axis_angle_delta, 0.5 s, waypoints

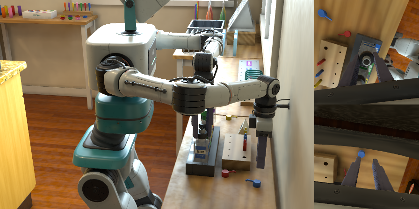R 522 -226 106, 0 0 -100, -8 -100 0, 32. L 329 -121 146, 0 0 -100, -93 -36 0, 37. Base. Camera 350 -1473 815, -12 92 -38, 99 12 -2

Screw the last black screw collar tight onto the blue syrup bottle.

right position: 0.0 0.0 0.0; rotation: 0.69 0.16 -0.70 0.3
left position: 0.0 0.0 0.6; rotation: -0.02 -0.03 -1.00 0.8; gripper: 5.1
base: -0.1 0.0 0.0
